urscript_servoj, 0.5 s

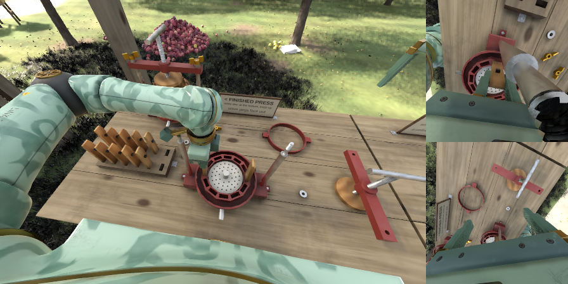R joints 133 60 -112 91 -116 125 -139, 471 -384 1172, 0 0 -100, -83 -56 0, 110. L joints 88 28 -90 122 117 -110 -139, 353 72 969, 0 0 -100, 100 0 0, 29. Torso joints 343. Base. Head 9 54. Camera 137 11 1369, 58 9 -81, 15 -99 0
servoj([2.3266, 1.0494, -1.9477, 1.5944, -2.0190, 2.1806, -2.4197]) # right
rq_move(0) # right
servoj([1.5366, 0.4857, -1.5740, 2.1379, 2.0447, -1.9266, -2.4338]) # left
rq_move(188) # left
set_torso([0.343])
set_base([0.000, 0.000, 0.0000])
set_head([0.1518, 0.9413])

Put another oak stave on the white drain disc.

servoj([1.5728, 0.4879, -1.5658, 2.1451, 2.0893, -1.9326, -2.4267]) # left
rq_move(157) # left
set_base([0.000, 0.000, -0.0001])
set_head([0.1493, 0.9417])
